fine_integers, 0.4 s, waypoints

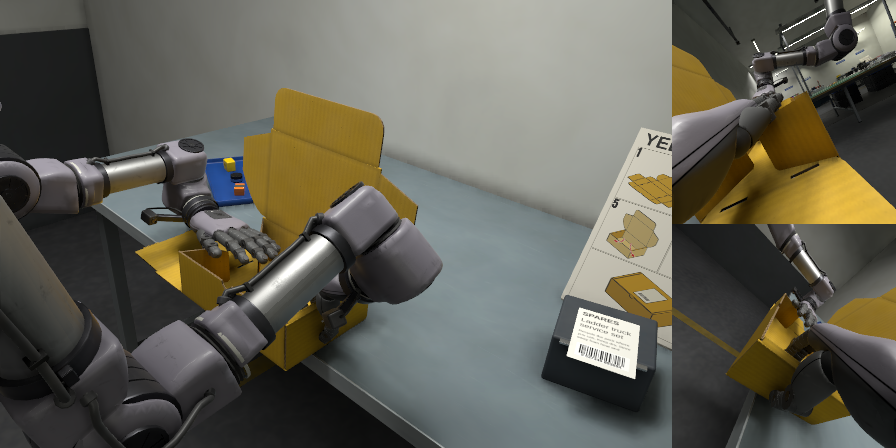R 454 -111 837, 10 20 -97, 6 98 21, 35, tips 14 22 124, 23 72 125, 5 73 125, -13 73 122, -33 70 110. L 447 79 812, -22 -59 -78, -1 80 -60, 28, tips 52 -105 75, 30 -143 97, 5 -153 102, -20 -144 98, -44 -121 86. Base. Camera 21 -539 1317, 66 59 -47, 68 -73 4
45379,-11108,83675,1070,30279,3133,3541,1443,2236,12382,2276,7227,12528,500,7325,12485,-1314,7345,12184,-3289,7005,10961,44708,7901,81183,-859,-27701,9321,2766,5207,-10522,7453,3025,-14278,9715,500,-15300,10227,-2005,-14420,9778,-4409,-12124,8594,0,0,0

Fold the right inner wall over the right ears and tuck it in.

45287,-11027,83619,1060,30286,3155,1357,1565,3197,12253,2248,6626,12488,500,6791,12433,-1314,7145,12084,-3270,6716,10962,44509,7944,80781,-721,-27544,9363,2775,5260,-10511,7445,3034,-14258,9701,500,-15314,10211,-2011,-14433,9764,-4309,-12124,8594,5,-4,-2
